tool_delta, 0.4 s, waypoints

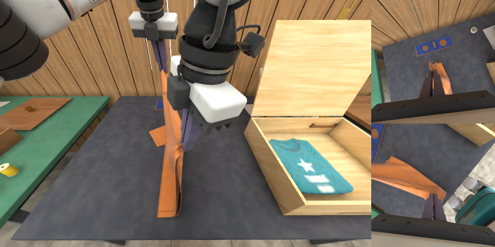R 3 223 180, -12 99 9, 40 13 -91, 3. L -86 163 503, 2 95 32, 99 2 -14, 5. Base. Head 0 42. Camera 1286, 0 67 74, 100 0 0

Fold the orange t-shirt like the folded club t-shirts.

R527478441511483493497 L528486448504516492502 B500500500 E501500
